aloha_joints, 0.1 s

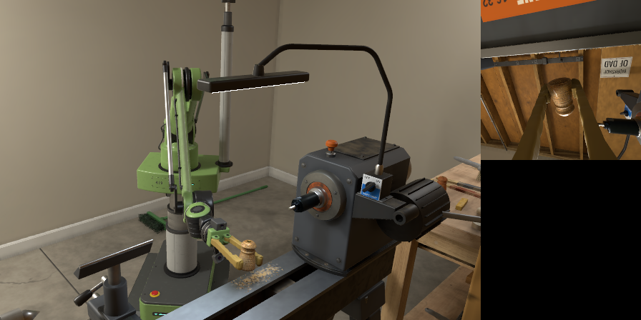R joints -14 55 134 100 20 73, 1068 348 71, 83 56 5, -55 82 -12, 40. Torso joints 190. Camera 1950 345 633, -94 -3 -33, -4 100 4
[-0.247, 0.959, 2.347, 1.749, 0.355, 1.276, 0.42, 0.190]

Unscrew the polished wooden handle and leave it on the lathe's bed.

[-0.246, 0.981, 2.362, 1.632, 0.362, 1.491, 0.32, 0.190]
